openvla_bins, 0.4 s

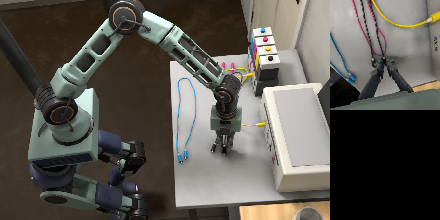R 210 129 1204, 10 68 73, 98 6 -19, 11. Camera 1902, -12 -57 -82

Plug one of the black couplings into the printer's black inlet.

127 115 108 124 110 103 0
